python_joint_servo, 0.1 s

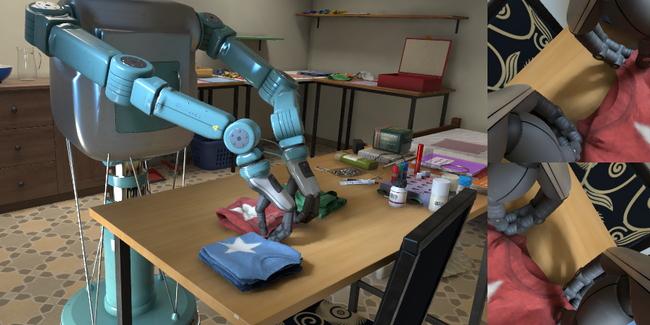R joints 78 -9 -93 25 77 -47 9, 626 7 17, -18 -9 -98, 86 47 -20, 1, tips 16 41 122, 21 56 124, 4 59 124. L joints 66 21 -73 69 41 -67 53, 595 129 15, -21 -1 -98, -98 -3 21, 0, tips 16 -45 120, 21 -54 123, 4 -56 123. Torso joints 277. Base. Camera 1267 -648 440, -71 64 -28, 66 75 4
right.servo_j([1.363, -0.151, -1.623, 0.434, 1.344, -0.815, 0.163])
right.gripper.move(0.001)
right.move_thumb(0.016, 0.041, 0.122)
right.move_index(0.021, 0.056, 0.124)
right.move_middle(0.004, 0.059, 0.124)
left.servo_j([1.158, 0.361, -1.282, 1.203, 0.717, -1.165, 0.923])
left.gripper.move(0.000)
left.move_thumb(0.016, -0.045, 0.120)
left.move_index(0.021, -0.054, 0.123)
left.move_middle(0.004, -0.056, 0.123)
torso.move(0.277)
base.move(0.000, 0.000, 0.000)

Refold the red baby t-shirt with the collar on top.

right.servo_j([1.359, -0.186, -1.613, 0.367, 1.357, -0.829, 0.120])
right.gripper.move(0.000)
right.move_thumb(0.018, 0.061, 0.113)
right.move_index(0.020, 0.041, 0.118)
right.move_middle(0.005, 0.051, 0.121)
left.servo_j([1.162, 0.355, -1.280, 1.191, 0.732, -1.178, 0.911])
left.move_thumb(0.019, -0.061, 0.113)
left.move_index(0.020, -0.041, 0.118)
left.move_middle(0.004, -0.051, 0.122)
